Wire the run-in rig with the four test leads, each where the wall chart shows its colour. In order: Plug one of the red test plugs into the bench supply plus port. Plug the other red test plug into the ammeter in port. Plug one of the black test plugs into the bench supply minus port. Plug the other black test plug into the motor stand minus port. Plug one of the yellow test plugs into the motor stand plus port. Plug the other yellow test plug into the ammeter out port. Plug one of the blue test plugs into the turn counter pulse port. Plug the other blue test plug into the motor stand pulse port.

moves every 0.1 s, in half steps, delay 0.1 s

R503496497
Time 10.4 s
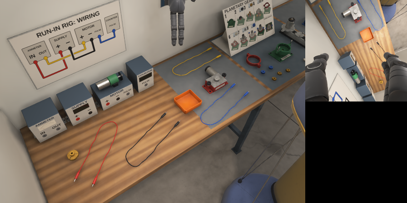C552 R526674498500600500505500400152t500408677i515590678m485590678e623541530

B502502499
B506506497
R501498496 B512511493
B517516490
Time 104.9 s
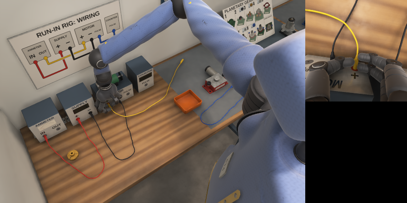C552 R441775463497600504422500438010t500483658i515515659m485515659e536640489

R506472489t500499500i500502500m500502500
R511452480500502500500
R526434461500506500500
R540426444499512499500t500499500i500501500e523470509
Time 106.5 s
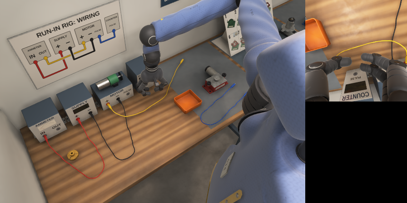C552 R501754474498600505403500477021t500477658i515521660m485521660e601635496

R603498562500520500500
R598496566500522500500
R591496576501522499500e594512467
R581498585501522499500e579516469
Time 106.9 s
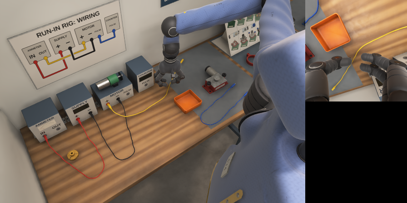C552 R524754488499600505400499493021t500477658i515521660m485521660e627636490

R567498594501522499500
R556498605501522499500
R540498612501522499500
R529496615501522499500e491504503
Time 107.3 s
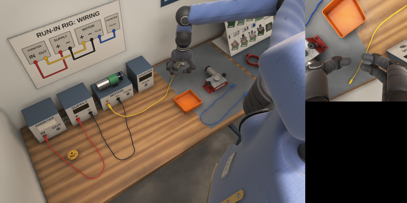C552 R540754509500600504400500510021t500477658i515521660m485521660e641638485

R517496618501520499500
R510498619503520500500
R508508616503520500500
R505522610504518499500
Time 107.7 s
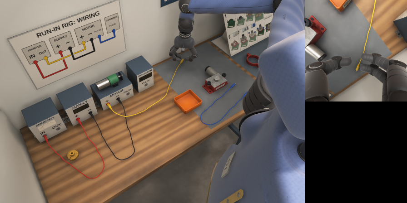C552 R545754535501600503403500526021t500477658i515521660m485521660e637638486

R504548583504514499500
R502570554503510500500
R501566527
R499548507
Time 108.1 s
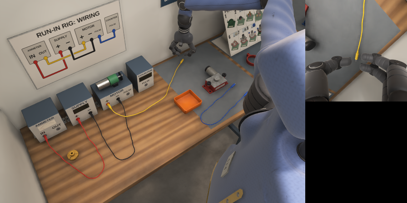C552 R547765554503600503407501537021t500477658i515521660m485521660e625637491

R499522496
hold
hold
R500498497
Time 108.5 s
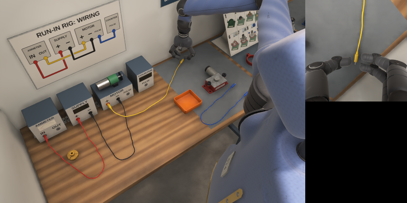C552 R546772556502600504407501537021t500477658i515521660m485521660e623637492

hold
hold
hold
hold
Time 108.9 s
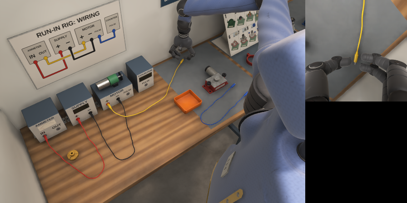C552 R546772556502600504407500537021t500477658i515521660m485521660e622637492

R500516497
R499540499501500501500
R500548500
R503540497
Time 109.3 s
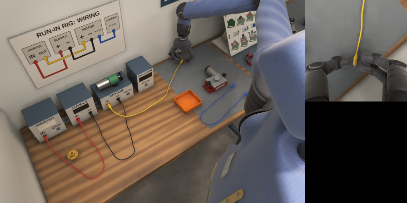C552 R546778556502600505407500537021t500477658i515521660m485521660e620638492

R501520496
hold
R503496497
Rt500504500i500496500m500496500
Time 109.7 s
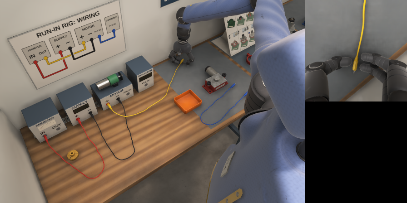C552 R546782556502600505407500537021t500477658i515521660m485521660e618638493

Rt500505500i500495500m500495500
Rt500505500i500495500m500495500
Rt500504500i500495500m500495500
Ri500495500m500495500
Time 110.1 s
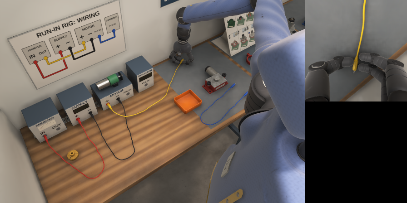C552 R546783556502600505407500537011t500482658i515516660m485516660e618638493

Rt500503500i500495500m500495500
Rt500504500i500495500m500495500
Rt500499500i500495500m500501500
Ri500494500
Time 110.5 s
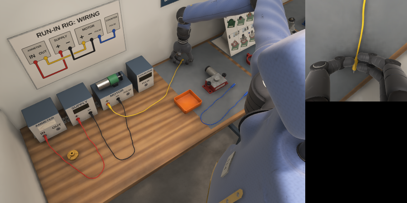C552 R546782556502600505407500537005t500485659i515512661m485512661e618638493

Rt500507496i500495497m500494497
Rt500514492i500491494m500488494
Rt500519488i500488491m500484491
Rt500515491i500489493m500486493
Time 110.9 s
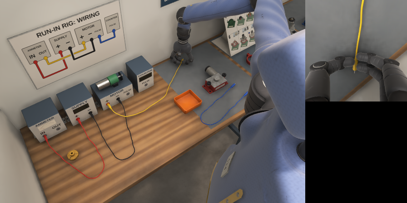C552 R546783556502600505407500537002t500485658i515510660m485511660e618638493

Rt500513492i500490494m500488494
Rt500514492m500487494
Rm500487493
Rt500513492m500488494
R501492496t500511494i500492495m500490495
R501472496t500509495i500493496m500491496
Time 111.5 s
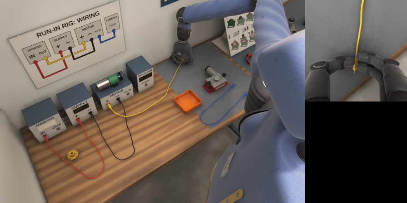C552 R546782556502600505407500537002t500486658i515509660m485511660e618638493

R500446497501500499500t500508496i500495497m500492497
R497414489t500505498i500496498m500494498
R496396473499498499500t500503498i500498498m500496498
R489400443499494499500t500504498e540502486
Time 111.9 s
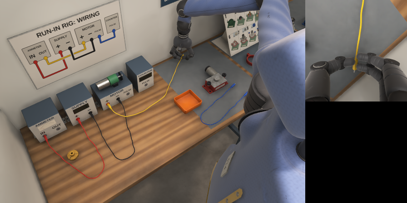C552 R546769555502600506407500537003t500485659i515510660m485511661e623637491

R482418414499490499500
R477446391499486499500i500497499
R471470380499484499500
R464486378497484500500
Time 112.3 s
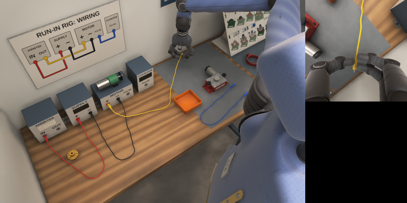C552 R541754535502600506404500528004t500485659i515511660m485511661e634637488

R454490379497482500500
R441492384497482500500
R429492391497482500500
R417494402497482500500
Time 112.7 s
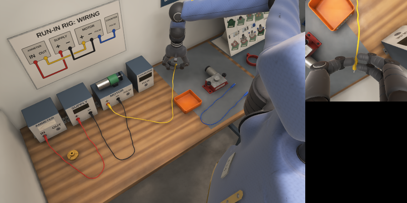C552 R530752511501600506401500516004t500485659i515511661m485511661e632636488

R407496412497484500500
R403496419499484499500e401494528
R400496421499484499500
R399494423499484501500
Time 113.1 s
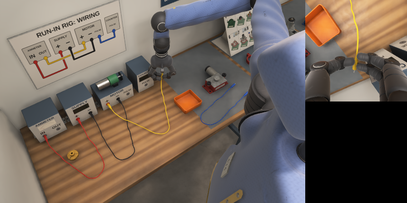C552 R509752493501600506400501503003t500485659i515511661m485511661e614636494

R402496423499484501500
R403496424499484501500
R400498424499484501500
R402500423500484500500
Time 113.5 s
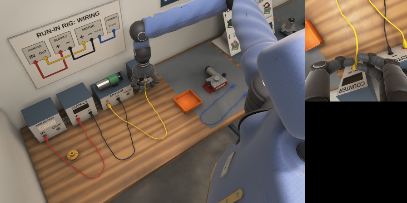C552 R486752477500600505400500491003t500485659i515511661m485511661e590637497

R403500421500484500500
R403502421500484500500
R404504420499484501500
R406506419500484503500
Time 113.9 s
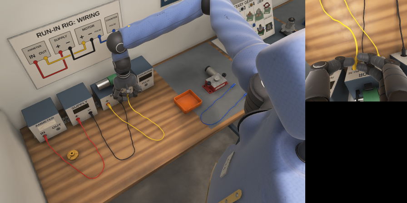C552 R464753460500600505402501479003t500485659i515511661m485511661e563640496

R406506421501484501500e367438471
R404506420500484500500
R392502413500482500500
R393502411501482501500
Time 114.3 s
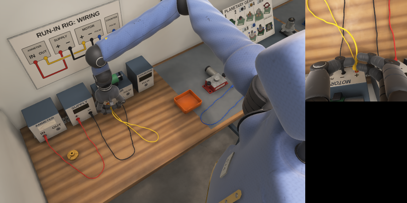C552 R443755443499600505406501467003t500485659i515511661m485511661e537636490

R406510419500484500500e389492447
R409508422499484501500e393488443
R407504420500484503500e400502441
R406508419500484503500e403514436
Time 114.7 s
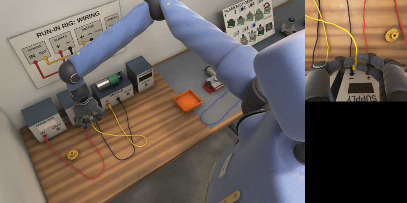C552 R421757426499600505410501456003t500485659i515511661m485511661e510632477

R404510420501484501500
R406512427501484501500
R410520440500486503500
R427536477500492503500e449526449
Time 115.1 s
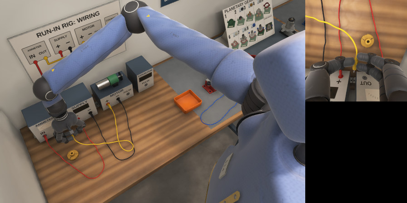C552 R400761409498600505416501445003t500485659i515511661m485511661e488635461

R446552514499496501500e469532466
R463556539
R470550549
R474530545
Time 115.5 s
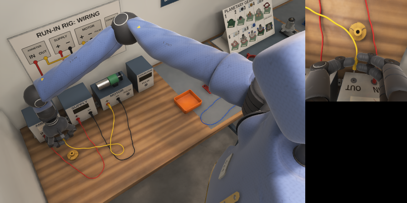C552 R388772413499600504418501443003t500485659i515511661m485511661e479641452

R480510537503500503500
R490500521
hold
hold
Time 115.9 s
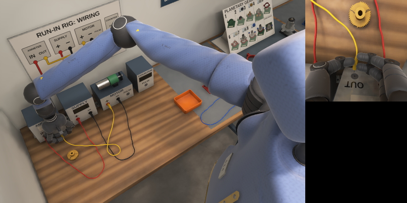C552 R384775419498600505418501442003t500485659i515511661m485511661e478644451

hold
hold
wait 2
R500494497501498501500
R499490496503496503500
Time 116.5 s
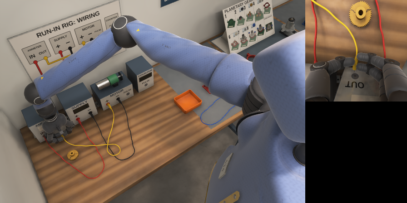C552 R384776420497600505418501442003t500485659i515511661m485511661e479644451

R497488497503494503500
R497492500503496503500
R497494503
R497496506
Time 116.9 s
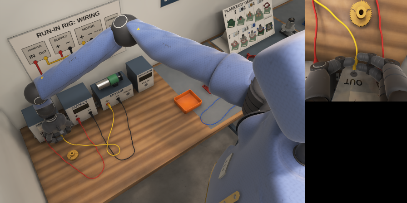C552 R383774420495600506420500440003t500485659i515511661m485511661e479643452

R496496507
R496498507
R496496507
R496496507
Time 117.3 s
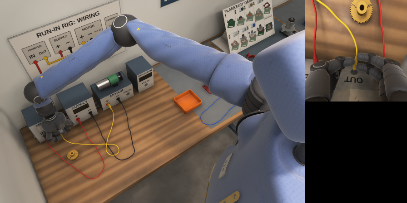C552 R382774421495600506420500440003t500485659i515511661m485511661e479643452

R494496508
R493498510
R494496511
R494496511t500506497i500496497m500495497
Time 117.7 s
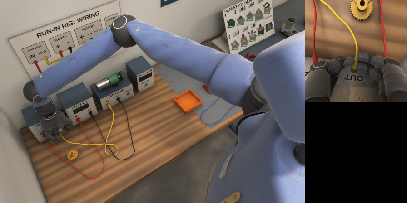C552 R381774423495600506420500440003t500485659i515511661m485511661e478643451

R493496510
R491498511
R490496515t500507496i500494497m500493497
R490496518
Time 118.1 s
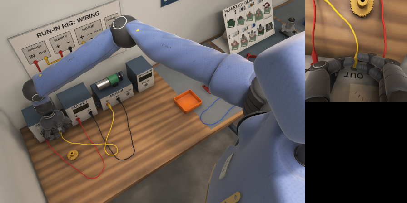C552 R380774424495600506420500440004t500485659i515511660m485511660e478644451

R489498520t500508495e490500490
R487498521
R486498525t500509495i500493497m500492496
hold
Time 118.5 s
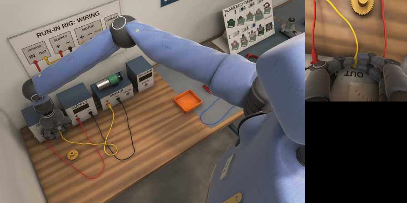C552 R379774425495600506421500439004t500485659i515511660m485511661e477643450

R500498500500502500500t500510494i500492497
hold
Rt500511493i500492496m500491495
hold
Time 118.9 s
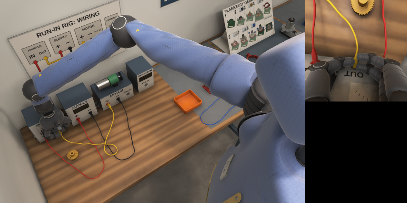C552 R380774425495600506421500439003t500485659i515510660m485511660e478643450

R500498503
Rt500513493i500491496m500490495
R503498503
R506498497t500513492i500490495m500489494
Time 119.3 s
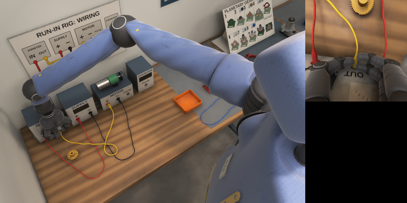C552 R380774425495600506421500439003t500485659i515510660m485511660e478643451

R506498494
R506498494t500514491i500489494m500488493
hold
hold
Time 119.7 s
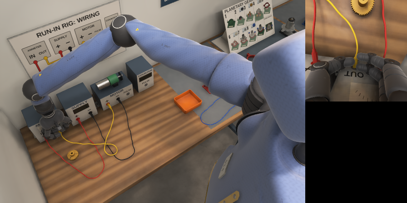C552 R380774425495600506420500439003t500485660i515511660m485511661e478643451

Rt500508495i500494497m500493496
R507498493t500499500i500499500m500499500
Rt500498500i500502500m500501500
R506498492t500497500i500503500m500503500
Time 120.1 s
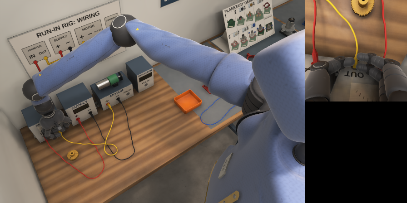C552 R380774425495600506420500439004t500485659i515511660m485511661e478643451

R504496493t500496500i500505500m500504500
R504490493t500493500i500508500m500509500
R507470490t500496499m500507499
R514448480500502500500t500499499i500503500m500503499
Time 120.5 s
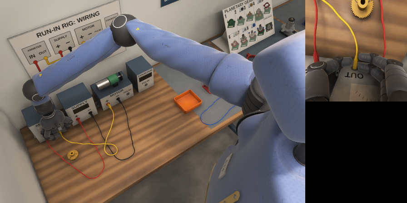C552 R381773423495600506420500440016t500479659i515517660m485518661e478642451

R529432458500506500500t500500499i500502500m500502499
R547426437499512499500t500499500i500502500e510466513
R568432435497516497500e520470523
R592448451496520496500
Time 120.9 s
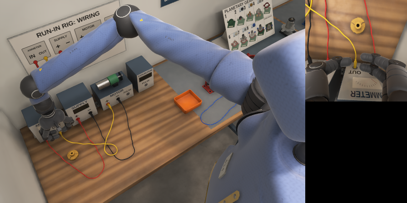C552 R388758414495600506417499445020t500478659i515520660m485520660e482635455

R612472488497522497500
R621488521497520497500
R627498535497520497500
R626500536499520499500
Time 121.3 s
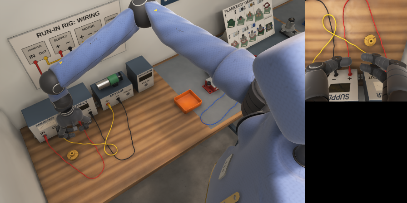C552 R412753413497600505409499458021t500477659i515521660m485521660e495633467

R626500536500520497500
R623498536500518497500
R623498536500518497500
R626500536500518497500
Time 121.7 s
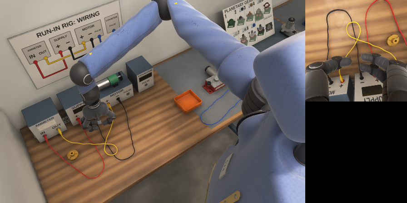C552 R439753422497600506404499471021t500477659i515521660m485521660e517635481

R626500536500520497500
R624498538499520499500
R620498536499518499500
R620498536500518497500
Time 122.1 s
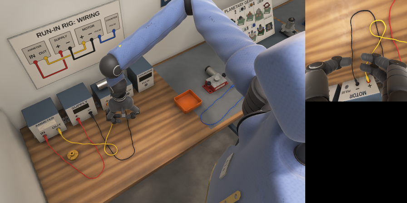C552 R466754430498600505401499486021t500477659i515521660m485521660e542637492

R621498535500520497500
R620498533500518497500
R614498533500516497500
R606498531499516499500
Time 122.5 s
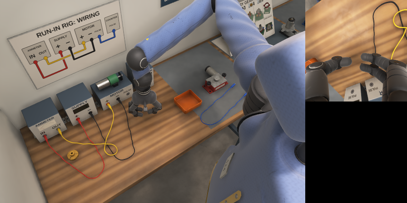C552 R493754439499600506400499499021t500477659i515521660m485521660e570638497

R603498530500518500500
R610498535501518499500
R613496535500516497500
R613496532499516499500
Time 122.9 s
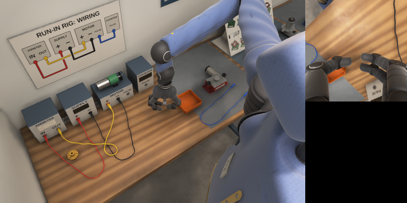C552 R517754446500600505401499512021t500477659i515521660m485521660e599638497

R610498532500518500500
R607498532501518499500
R607498532501516499500
R609498533500516500500
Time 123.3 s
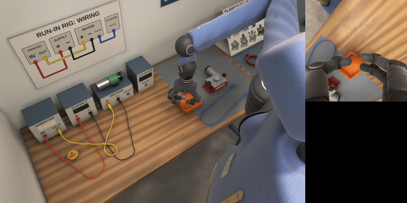C552 R541754454501600505403500525021t500477659i515521660m485521660e630636489

R610498535500518500500
R609496533500518500500
R607498532501516499500
R611498533501516499500
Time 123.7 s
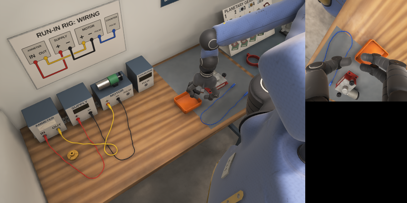C552 R565754462502600505407500538021t500477659i515521660m485521660e660630474

R617498536500518500500
R620498536500520500500
R619498538500518500500
R619498538501518499500
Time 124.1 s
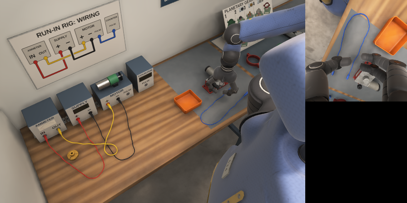C552 R591754470502600504413500550021t500477659i515521660m485521660e683622454

R620498539501520499500e610612366
R619504538500518500500e607680352
R633520543500522500500e594660356
R640554539500522500500e569586387
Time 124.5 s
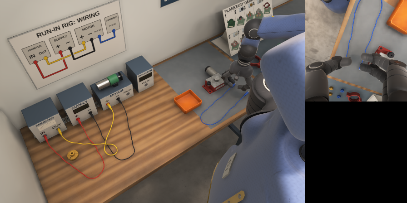C552 R612753478503600505419499559021t500477659i515521660m485521660e699626435

R612582525500518500500e526500458
R551574512e487452524
R508556506500502497500e477470542
R497534503e487500524
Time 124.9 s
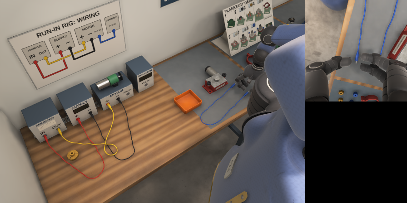C552 R632769483503600504426500567021t500477659i515521660m485521660e706631423

R497510500e496506510
Re499502501
hold
R497498497
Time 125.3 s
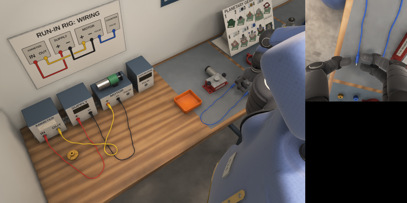C552 R632772483503600504426500567021t500477659i515521660m485521660e705630425

hold
hold
hold
hold
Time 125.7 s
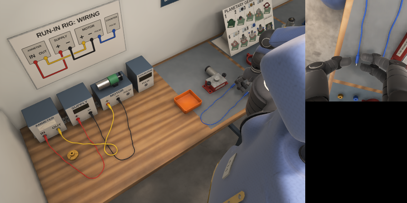C552 R632772483503600504426500567021t500477659i515521660m485521660e705630425

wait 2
R496498499
R493498501
R493498501
hold
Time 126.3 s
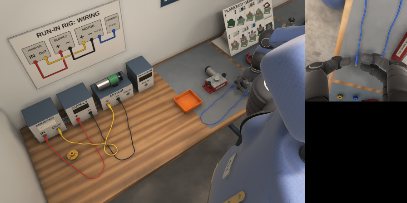C552 R632772483503600504426500567021t500477659i515521660m485521660e705630426

hold
R499520504501498499500
R500540511501496499500
R499546510e490534518
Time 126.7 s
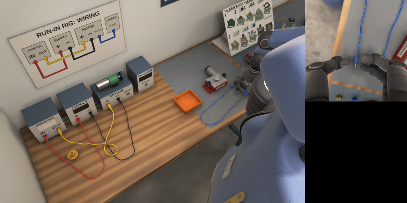C552 R632775484504600504425500566021t500477659i515521660m485521660e704631427

R496542504
R497524500
hold
R499496499
